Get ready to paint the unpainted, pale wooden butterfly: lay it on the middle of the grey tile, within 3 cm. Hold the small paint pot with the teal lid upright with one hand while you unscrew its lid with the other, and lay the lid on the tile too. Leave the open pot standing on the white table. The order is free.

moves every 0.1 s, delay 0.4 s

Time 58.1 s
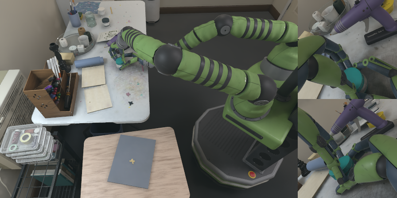C553 R461706465411533470465490593044t516521649i525579646m507582646e596636461 L461697467502600499582498442054t515493646i523423644m506424644e523611371

Lt501487502
Lt501488501
Li499508499
Lm500505499
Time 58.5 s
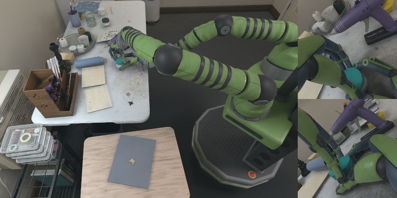C553 R461706465410533470465490593044t516521649i525579646m507582646e596636461 L461697467502600499582498442051t515491647i523424644m506424644e523611371

L501500500500499500500
L501500500500497500500
L501500500500496500500
L501500500500495500500
L501500500500490500500e500500507
Rt505548491 L501500500500482500500
L501500500499470500500
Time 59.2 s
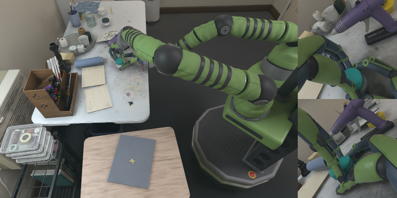C553 R461706465411533470465490593044t516521649i525579646m507582646e596636461 L461697467502600499583498444051t515491646i523425644m506425644e523611371

L501499501500458500500
L501499501500448501500
L501499501500442501500e504506548
L500499501499439501500
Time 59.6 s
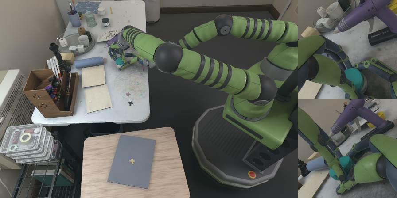C553 R461706464411533470465490593045t515521649i525579646m507583646e596636461 L461697467503600500591497459051t514490646i523425644m506425644e524610374

L500499501499438501500
L500499501499438501500
L500499500499439501500
L501499500499442501500
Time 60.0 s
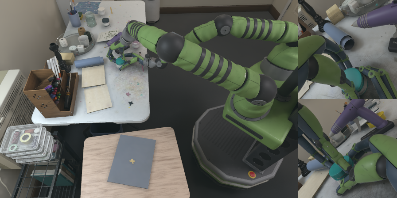C553 R461706465411533470465490593045t515520649i525579646m507583646e596636461 L461697468503600502598496519051t514491646i523425644m506425644e526610388

L501499500499448500500
L501499500499459500500
L501499500499471500500t503489502i500506499
Rt507548492m499474493 L501499500499483500500
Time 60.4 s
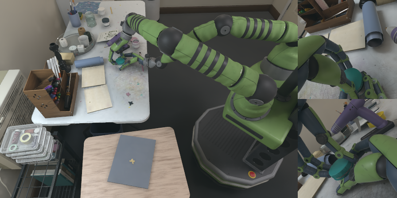C553 R461706465411533470465490593045t515520649i525579646m507583646e596636461 L460697468502600503569496572050t514491646i523425644m506425644e528619407

hold
Lt508490502m499504499
hold
Lt509490502
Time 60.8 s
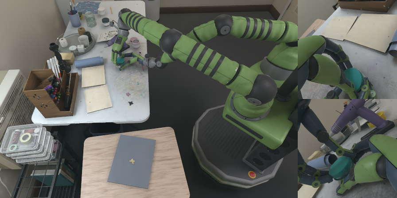C553 R461706465411533469464490593046t515520649i525579646m507582646e596636461 L460697468501600503531497595050t511490646i524425644m506425644e531630419

hold
L501499499500498501500t505495501i499503499m500502499
Lt499500500i500501500m501500500
Lt500501500i500499500m500499500
